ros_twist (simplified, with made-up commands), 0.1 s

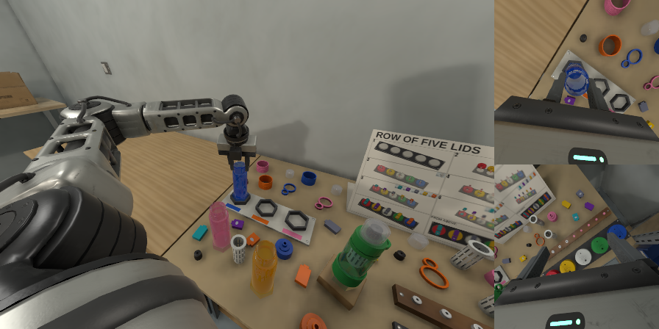R 461 -359 1109, 49 -9 -87, -17 -99 0, 110. L 417 404 960, 20 16 -97, 61 -79 0, 40. Base. Head 44 33. Camera 104 62 1274, 60 58 -55, 70 -71 0

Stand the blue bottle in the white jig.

right_twist: {linear: {x: 0.000, y: 0.000, z: 0.000}, angular: {x: 0.00, y: 0.00, z: 0.00}}
right_gripper: {position: 0.110}
left_twist: {linear: {x: 0.000, y: 0.000, z: 0.000}, angular: {x: 0.00, y: 0.00, z: 0.00}}
left_gripper: {position: 0.030}
cmd_vel: {linear: {x: 0.000, y: 0.000}, angular: {z: 0.00}}
head: {pan: 0.00, tilt: 0.00}
